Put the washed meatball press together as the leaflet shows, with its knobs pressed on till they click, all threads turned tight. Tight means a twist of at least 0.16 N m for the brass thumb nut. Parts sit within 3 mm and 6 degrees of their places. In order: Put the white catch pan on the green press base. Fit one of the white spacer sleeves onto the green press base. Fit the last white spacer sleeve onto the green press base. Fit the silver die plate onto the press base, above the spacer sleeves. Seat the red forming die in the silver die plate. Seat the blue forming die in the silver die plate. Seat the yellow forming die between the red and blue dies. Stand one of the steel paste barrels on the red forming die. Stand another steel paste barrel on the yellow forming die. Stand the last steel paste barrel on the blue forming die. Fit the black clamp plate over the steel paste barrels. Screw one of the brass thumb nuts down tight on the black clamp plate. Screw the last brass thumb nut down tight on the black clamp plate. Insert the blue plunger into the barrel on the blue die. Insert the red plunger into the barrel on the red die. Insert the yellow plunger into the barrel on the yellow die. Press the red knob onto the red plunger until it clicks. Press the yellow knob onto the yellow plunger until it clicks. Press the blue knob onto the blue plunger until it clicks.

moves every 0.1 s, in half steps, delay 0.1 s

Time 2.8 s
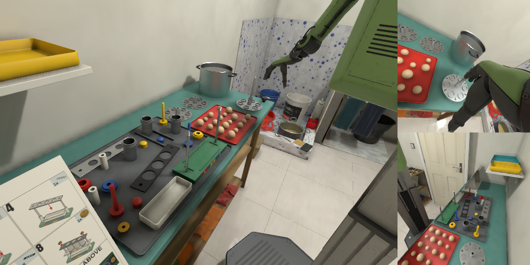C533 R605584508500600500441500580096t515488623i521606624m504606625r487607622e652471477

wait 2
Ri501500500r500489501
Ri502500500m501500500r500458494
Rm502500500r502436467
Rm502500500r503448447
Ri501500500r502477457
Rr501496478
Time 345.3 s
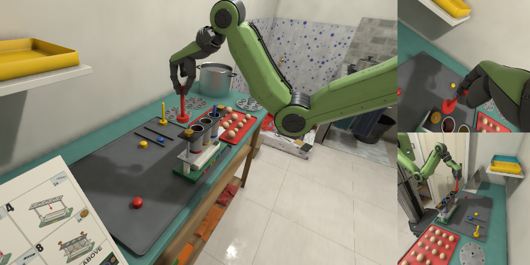C533 R496556393500600499416500554003t515537624i524553626m506556625r489543556e567559368

R546520509501512498500
R522536504
R506538502
R500526500
R500510500
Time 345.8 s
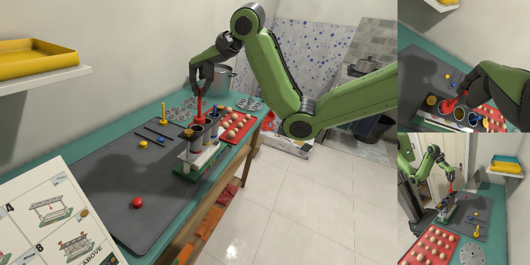C533 R507560395500600500421500562003t515537624i524553626m506556625r489543556e575565371

hold
hold
R500506500502500504500
R501514498504500508500
R501518498504500508500
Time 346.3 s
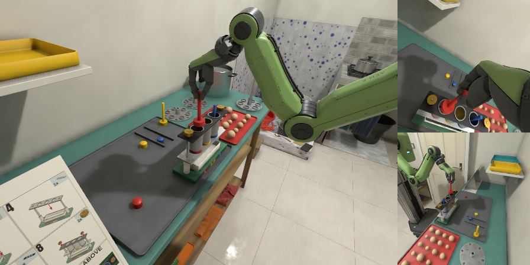C533 R507562395499600500421499562003t515537624i524553626m506556625r489543556e577566371

R501516498502500507500
R501510498
hold
R500500500
hold
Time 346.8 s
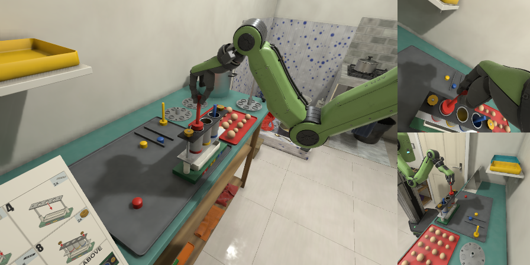C533 R507565395494600502421494562003t515537624i524553626m506556625r489543556e581569370

R500500500
R500504500t500509497i499495498
R500508500
R500512500499502502500
R500512500
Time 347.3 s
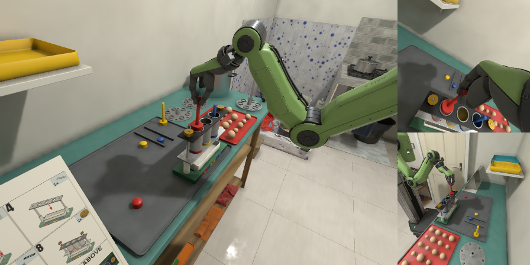C533 R507566395495600502422494562002t515537624i525552626m506556625r489543556e581569370

hold
hold
hold
R500514500500498500500
R500532500
R501546498500498500500
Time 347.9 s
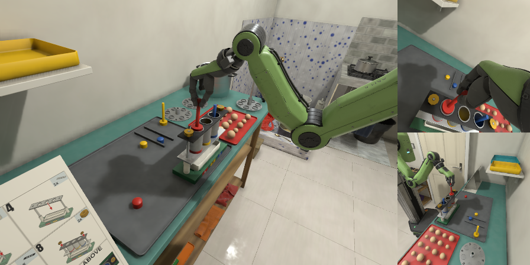C533 R507568396494600502422494562002t515537624i525552625m506556625r489543556e583571369

R501550498500498500500
R501550498
R501544498500498500500
R501534498
R500524500502498501500
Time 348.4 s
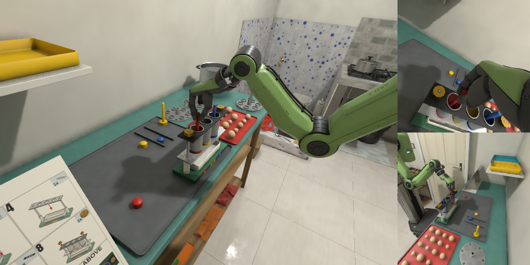C533 R507581395494600502421494561002t515537624i525552625m506556625r489543556e589575367

R500514500
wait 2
Rt500506498i499497499m500496498
Rt500502500i500499500m500499500
Rt500499500i500501500m500501500
Rt500498500i500502500m500502500
Rt500497500i500504500m500503500
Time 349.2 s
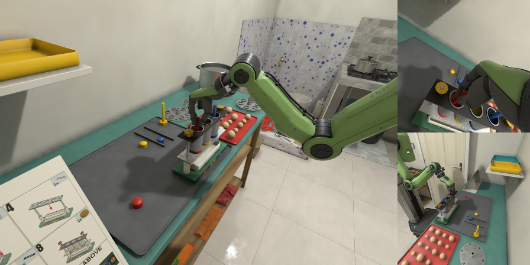C533 R507584395494600502420494560004t515536625i525553626m506557626r489543556e591576366

Rt500496500i500505500m500504500
Rt500490500i500515500m500511500r500498504
Rt500492500i499512500m500509500r501497506
Rr501497507
Rm501502500r500499506
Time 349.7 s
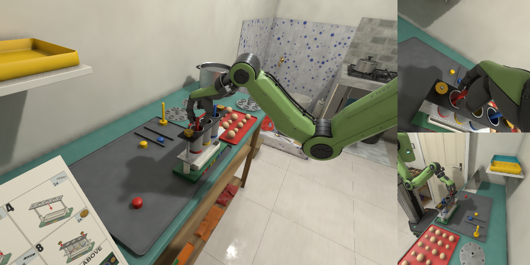C533 R507584395494600502420494560024t515527625i525566626m506567626r490541559e591576366

Rr500500504
hold
Rr500500501
Rr500500501
R500496500
R500482500
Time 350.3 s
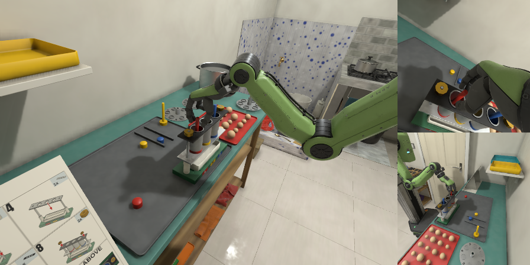C533 R507584395494600502420494560028t515525625i524568626m507569626r490540566e591576366

R499466502500502500500
R492452507
R482452517500504497500
R463478542500506497500
R446514565500508497500
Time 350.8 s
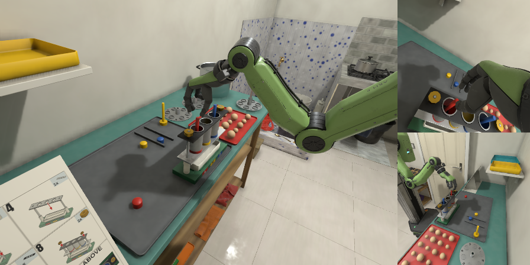C533 R504575398495600502422494562028t515525625i524568626m507569626r490540566e585573369

R444538578498510496500
R449546582498510496500
R459550579500510497500
R467548575500508497500
R477544568498508499500
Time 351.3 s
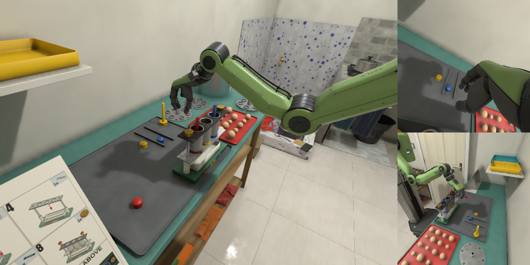C533 R492585417499600501427499568028t515525625i524568626m507569626r490540566e576563375

R484540558500508500500
R492536547500506500500
R498528536500506500500
R500514520
R500506507
